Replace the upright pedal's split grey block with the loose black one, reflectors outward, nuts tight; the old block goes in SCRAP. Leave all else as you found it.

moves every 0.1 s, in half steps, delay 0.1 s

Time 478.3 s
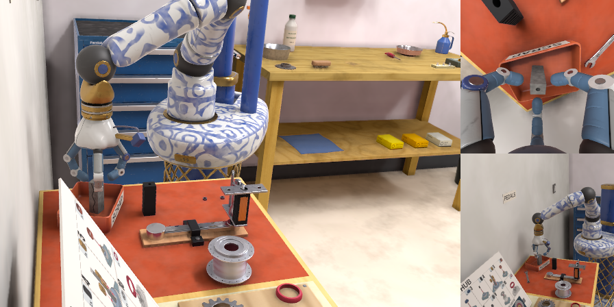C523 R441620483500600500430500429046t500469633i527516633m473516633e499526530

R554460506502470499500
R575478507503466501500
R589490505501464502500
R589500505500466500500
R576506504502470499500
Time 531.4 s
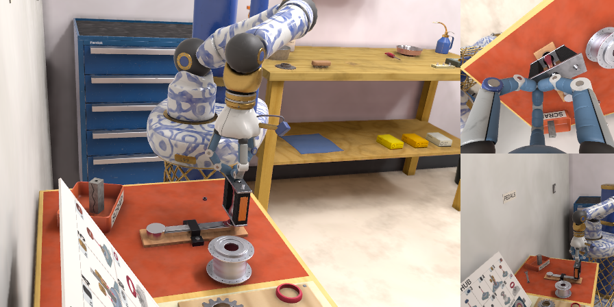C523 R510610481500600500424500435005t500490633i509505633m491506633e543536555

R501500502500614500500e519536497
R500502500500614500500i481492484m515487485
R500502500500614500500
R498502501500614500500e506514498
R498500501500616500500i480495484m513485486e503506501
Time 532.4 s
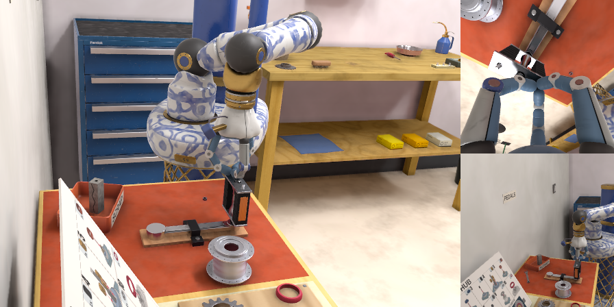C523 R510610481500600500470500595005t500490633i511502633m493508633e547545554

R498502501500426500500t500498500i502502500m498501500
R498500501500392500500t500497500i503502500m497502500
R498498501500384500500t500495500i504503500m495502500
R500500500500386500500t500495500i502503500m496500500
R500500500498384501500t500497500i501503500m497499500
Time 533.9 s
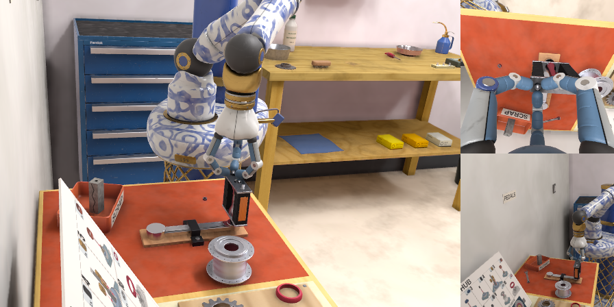C523 R510611481500600500497500400015t500484632i513508633m487508633e533523556

R500498500499386503500
R499498498499386503500
R499500498500386500500
R499500498500386500500
R500500500501384502500
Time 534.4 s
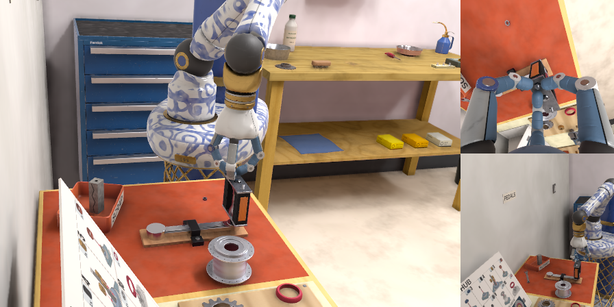C523 R510611481500600500585500447015t500484632i513508633m487508633e524516555

R501498502501384502500t500503500i497498500m502498500e487490499
R501498502500386500500t500505500i495497500m504497500e498496501
R501500502500390500500e504502502
R500500500500406500500t500505500i495497499m504498500
R500500500501430502500t500504500i499500499m505498500
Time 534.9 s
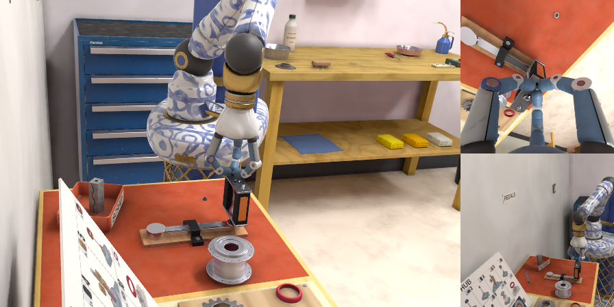C523 R510611482500600500589500545007t500489632i509505633m490506633e521514555

R498500501500466500500t500501499i497498498m503499498
R500502500500502500500t500502497i495497496m505497496
R498502501500550500500
R498502501500590500500
R500502500500610500500t500503498i494497496m505497496
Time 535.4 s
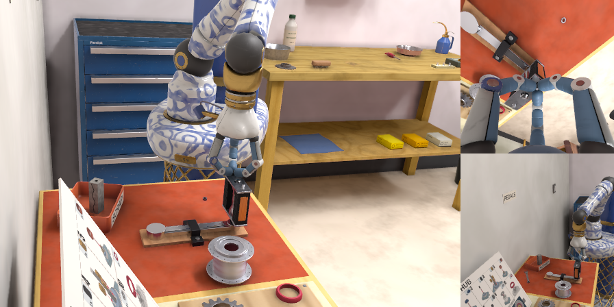C523 R510610482500600500590500544005t500489632i509504633m491506633e521514555

R499502498500616500500t500504498i493498496m506495495
R499500498500614500500t500504497i492498495
R497500499500614500500t500505497i491498495m506493495
R497500499499616498500m506493494
R498502501499616498500t500506496i489497493m507491493
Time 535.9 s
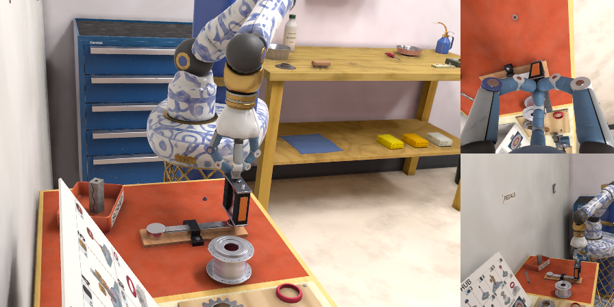C523 R510610482500600500584500446005t500489632i510504633m492508632e530520556

R498502501500614500500m507489492e525524498
R498502501500616500500t500507495i488497492m507488492
R498502501500616500500t500508494i487497491m507486491
R497500502499616498500
R498500504501616497500t500509494m507484490
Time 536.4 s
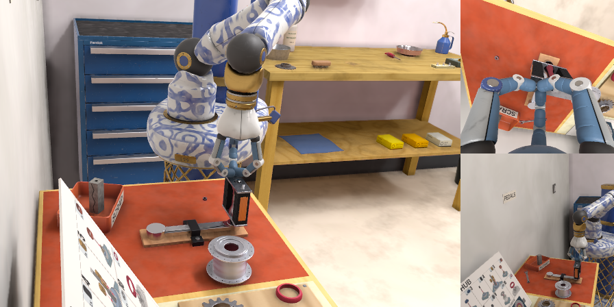C523 R510610481499600500496500400005t500489632i508504632m494510632e537527556

R498500504502616499500t500510493i487496491m507483489
R498500504500616500500i486496490m507481488
R498500504500614500500t500511492m506480488
R498500504499616498500t500512491i485496489m505479487
R499500506499616498500
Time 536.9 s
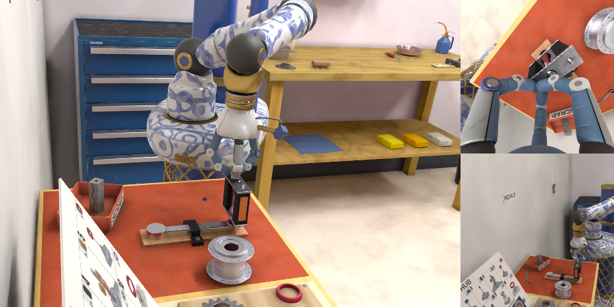C523 R510610481500600500412500452003t500489632i507503632m497510631e543536555

R498500508500616500500t500512491i486493487m505480488
R498500508502616499500t500514489i485494487m505479487
R500498507500614500500t501513490m503480488e515534498
R502498506500616500500
R504498507500616500500t501514489i484496487m501481490e507508503
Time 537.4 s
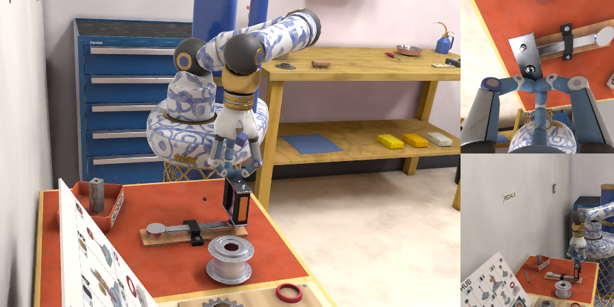C523 R509611480500600500414500551001t500489632i507500631m499508630e546544553

R504498507500612500500t501510493i488497491m503487493e504502502
R505500504500594500500t500504498i495499498m501496499
R506504501500572500500t500498502i501501501m500502501e503508501
R506504501500540500500t500492501i506506501m491504502
R503504501500514500500t500494501i506507501m488503503
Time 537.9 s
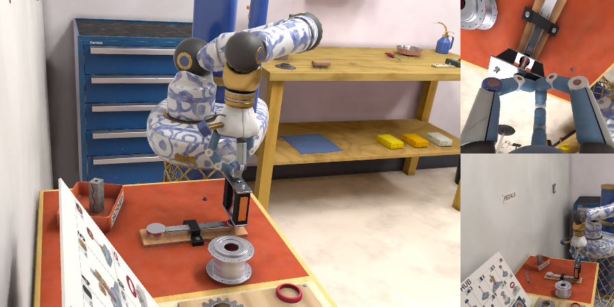C523 R510610481500600500479500598001t500490632i508499631m499507629e547546554

R502502499t500494501i506507501m486504503
Rt500499501i504506502m492500502
R498496501t500498500m496499501
R498484501500498500500
R498472504500494500500
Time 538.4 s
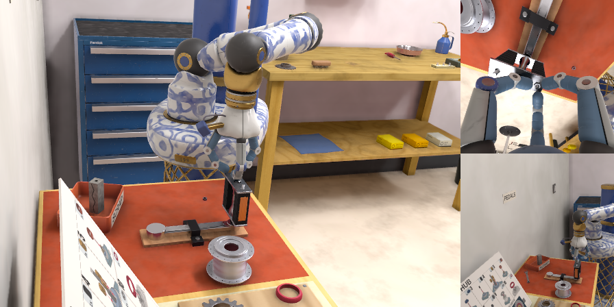C523 R510610481500600500481500598018t500483633i515508632m485509633e547546554

R486474523500484500500
R474482545500472500500
R467496559500466500500
R464510563502464499500
R465524560503464501500
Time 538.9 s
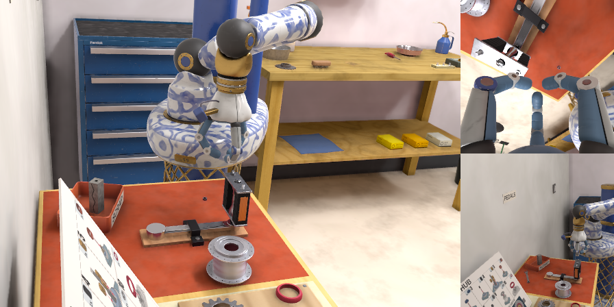C523 R504606491500600499461501592019t500482632i515509633m485509633e547540559

R471534554501464502500
R476546544501464502500
R481556533501464502500
R486566526500464500500
R490574518500464500500e504516488
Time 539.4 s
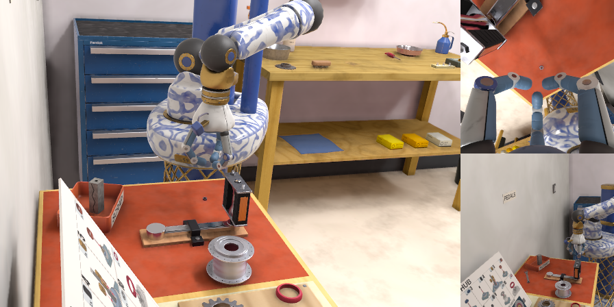C523 R498617503500600500433500574019t500482632i515509633m485509633e548536564

R493576512500466500500e505524482
R495574508500470500500
R497558507500476500500
R498540504500476500500
R499520503498448501500
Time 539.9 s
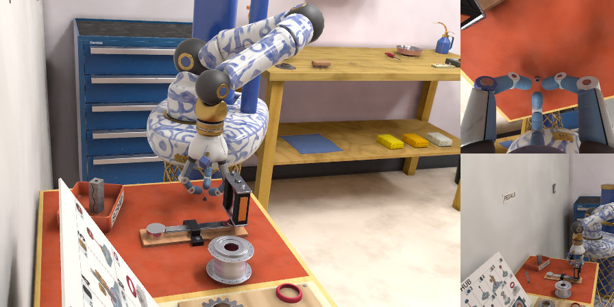C523 R496635506500600500416500554019t500482632i515509633m485509633e549541560

R501506502498412501500
R500498500500394500500e487476499
R499498498500392500500
R499500498500390500500
R500500500500390500500
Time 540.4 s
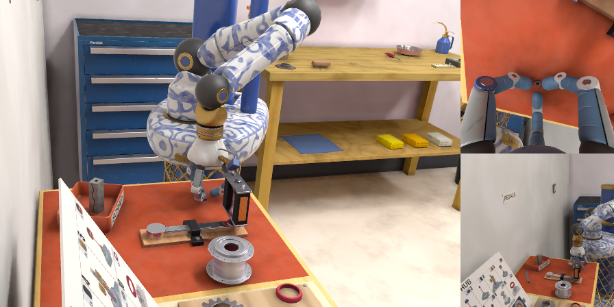C523 R496637506500600500403500475019t500482632i515509633m485509633e546537559

R500498500500390500500e483474499
R500498500500392500500
R500500500498390501500
R500500500500388500500
R501500502500390500500
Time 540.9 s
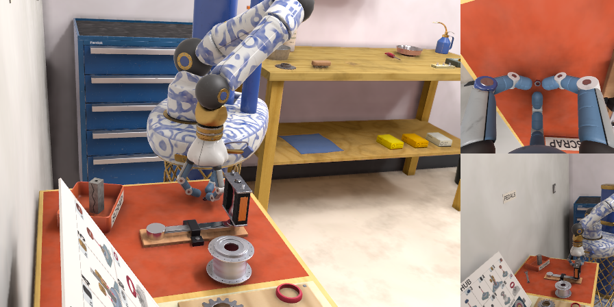C523 R496637506500600500470500405019t500482632i515509633m485509633e540530558

R500500500500392500500
R500498500498392501500
R499498498499390503500
R497500499501390502500
R499500498501390502500
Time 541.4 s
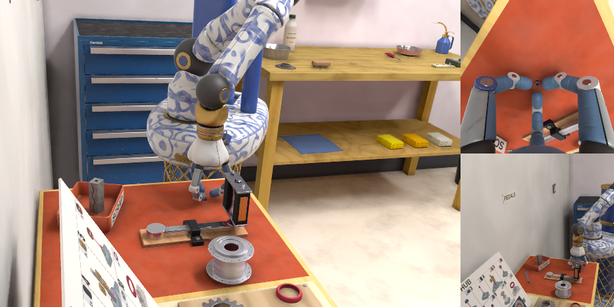C523 R496637506500600500564500423019t500482632i515509633m485509633e532522557

R500498500500390500500
R501498502500398500500
R500500500500436500500
R500500500500476500500
R500500500500496500500
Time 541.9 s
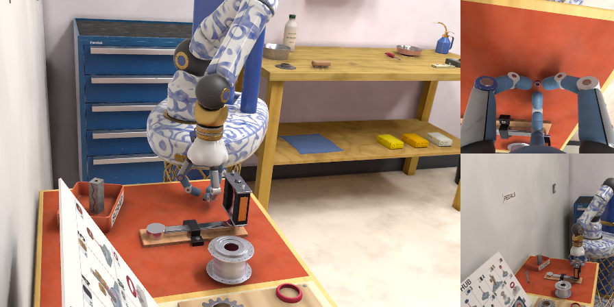C523 R496637506500600500600500491019t500482632i515509633m485509633e524516556

hold
hold
R502506499500492500500
R501512497500484500500
R501514497500486500500
R500514500
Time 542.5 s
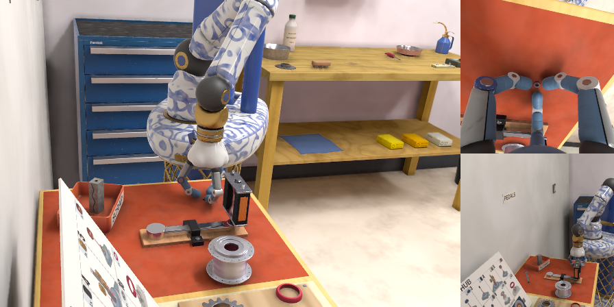C523 R496638506500600500600500497019t500482632i515509633m485509633e523516555

hold
hold
Rt500505501i496498501m504498501
hold
hold
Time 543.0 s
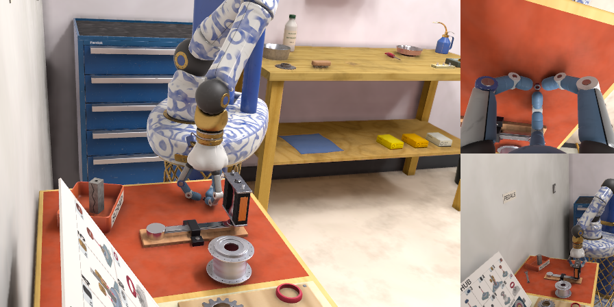C523 R496639506500600500600500500015t500485632i513508632m487508632e523517554

Rt500504500i496497500m504497500
Rt500504500i496497500m504497500
Rt500504500m504497500
Rt500499500i500499500m501500500
Rt500501498i497498497m503498497
Rt500502498i496498497m504498497
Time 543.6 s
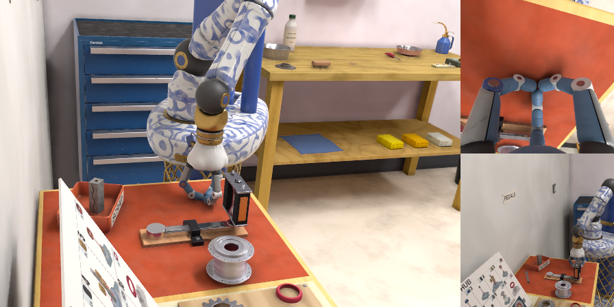C523 R496639506500600500600500500005t500490633i509505633m491505633e523516554

hold
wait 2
R500496500
R500488500
R500480500
R500474500500494500500
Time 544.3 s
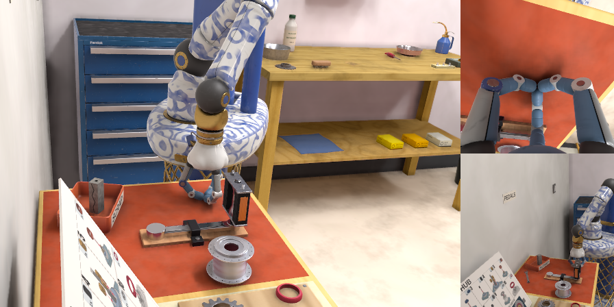C523 R496639505500600500600500500004t500490632i509505632m491505632e523516554

R501458497500484500500t500503498i495497497m504497497
R501442494500474500500i495497496m505497496
R503428493500468500500t500504498i494496496m506497496
R505422492500464500500
R508424486501462502500
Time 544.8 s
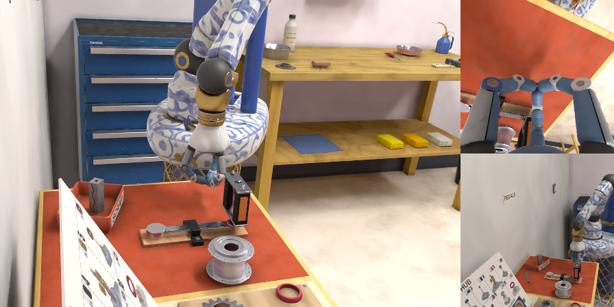C523 R497626504500600500599500517004t500490632i509505632m491505632e520510562

R509430477501460502500t500504497
R514442470500460500500
R519452462500460500500
R522464453500462500500
R527474445500462500500
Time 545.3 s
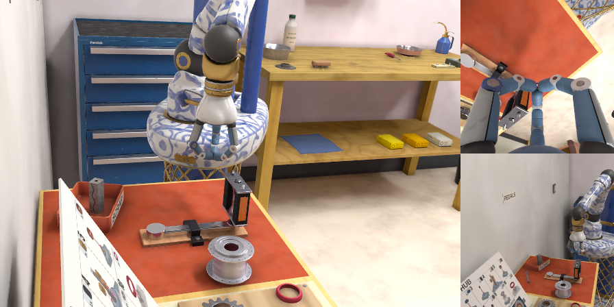C523 R500609498500600500586500550004t500490632i509505632m491505632e515504567

R531484437500462500500
R534490431500462500500
R535496425500462500500
R534498424498462501500
R533500429497464499500
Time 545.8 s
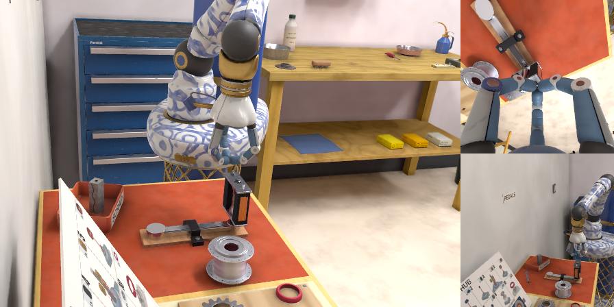C523 R509605481500600501564500577004t500490632i509505632m491505632e517512556

R532502439499468498500
R523508457499478498500
R511514476497488499500
R504510491
hold
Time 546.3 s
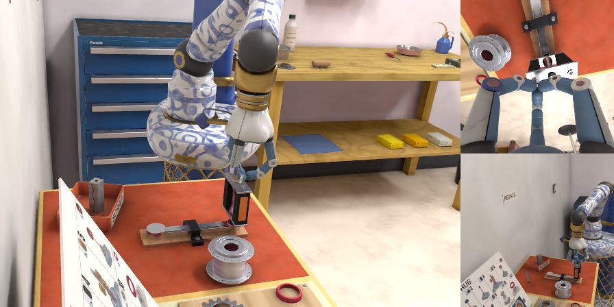C523 R515607467500600500543500590004t500490632i509505632m491505632e519520545

hold
hold
hold
R501504497
R500508496
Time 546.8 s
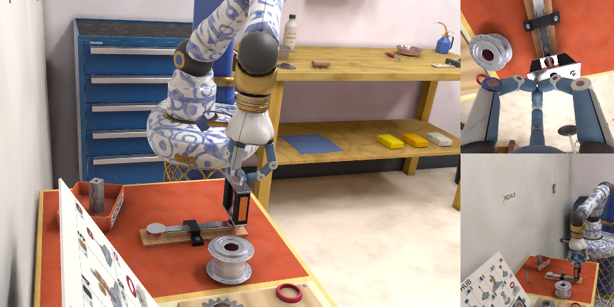C523 R515607467500600500543500590004t500490632i509505632m491505632e519520545

R500510496
R500510500
R500512500
R500512500500502500500
R500506500500518500500
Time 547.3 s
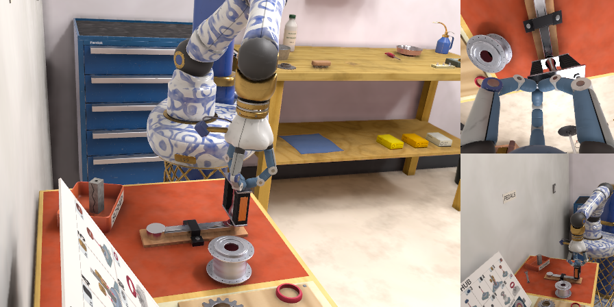C523 R515610467500600499543501590004t500490632i509505632m492505632e519521544

R500506500502542499500e519514500
R500506500502572499500
R500506500500596500500
R500506500500608500500
R500506500500612500500
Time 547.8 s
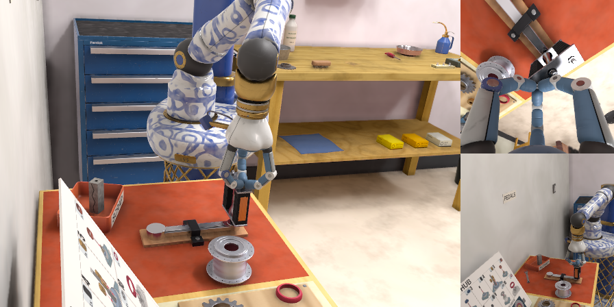C523 R515610467500600500585500552004t500490632i509505632m492505632e524524545

R500506500500612500500
R500506500499612498500
R500504500501612497500
R500504500502612499500
R500504500500612500500
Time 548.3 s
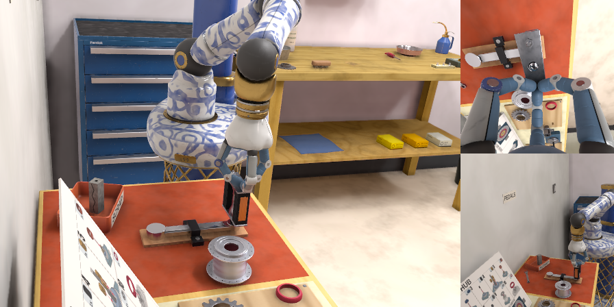C523 R515610466500600500590500456004t500489632i509505632m492505632e530530545

R501504502500614500500
R501504502499612498500
R501506502499612498500
R501506502500612500500e512518500
R501504502502612499500
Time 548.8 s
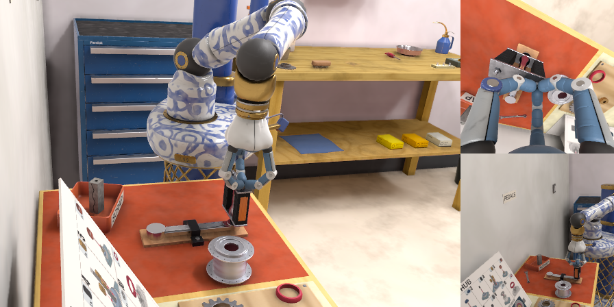C523 R515610466500600499509500400004t500490631i509505632m491505632e535536545

R503504501501612497500
R503504501499612498500
R503504501500610500500
R503504501500612500500
R503504501500614500500i494495495m505496496
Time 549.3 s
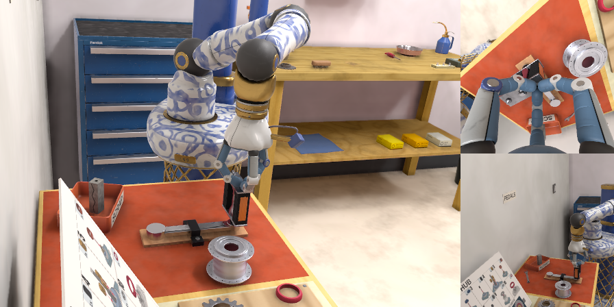C523 R515610466500600500421500439004t500490631i509505632m491505632e538541544

R503504501499612498500
R503504501499612498500
R503504501500612500500
R503504501502612499500
R503504501499612498500
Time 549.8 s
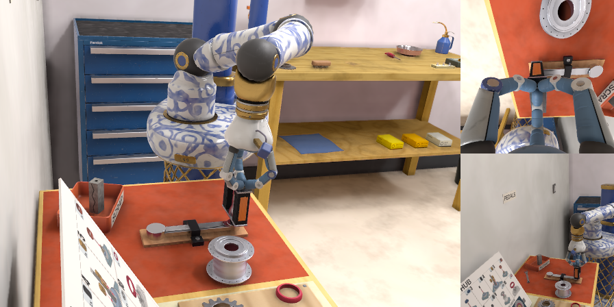C523 R515610466500600500406500534004t500490631i509505632m491505632e540546544

R503504501499614498500e503502501
R502504499500608500500t500502499i496496496m504497497e498494501
R502504499500592500500t500501500i498499499m501499499
R502504499500564500500t500499500i501500500m499500500
R502504499500494500500t500498500i501501500m499501500
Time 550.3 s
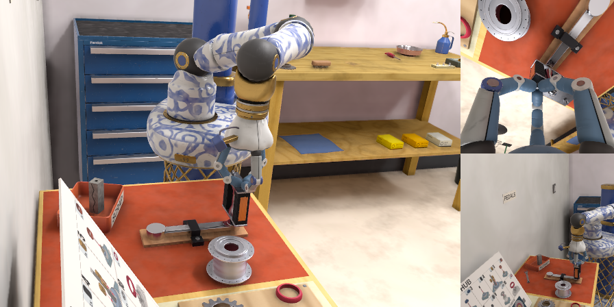C523 R515610466500600499470501595005t500490631i509505632m491505632e541547544

R503504501500426500500t500497500i502501500m498501500
R501502502501392502500t500497500i503501500m497502500
R500500500501386502500
R500500500501386502500i503501501m498501500
R500500500500386500500t500499500i501501500
